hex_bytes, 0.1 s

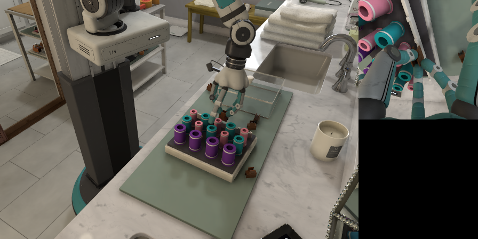R 151 556 743, -12 97 -19, 97 7 -25, 12, tips 0 -15 146, 101 -33 138, 8 10 145, -9 12 146, -101 -33 138. Base. Camera 672, 0 62 78, 100 0 0

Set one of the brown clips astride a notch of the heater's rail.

8057FE80380B80D81AF10800800800800800800800800800800800800800800800800800800
